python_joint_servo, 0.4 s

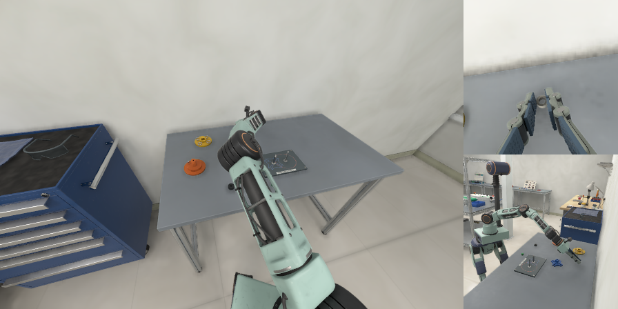R joints 138 -71 124 60 -75 -43 -73, 819 335 47, 62 47 -63, 61 -79 1, 18. Torso joints 281. Base. Head 15 42. Camera 1 156 575, 72 19 -66, 25 -97 0
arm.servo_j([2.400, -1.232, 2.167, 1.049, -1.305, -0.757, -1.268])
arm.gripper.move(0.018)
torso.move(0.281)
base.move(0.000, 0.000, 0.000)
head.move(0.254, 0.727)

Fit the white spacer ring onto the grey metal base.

arm.servo_j([2.319, -1.047, 2.146, 1.396, -1.253, -0.836, -1.500])
arm.gripper.move(0.000)
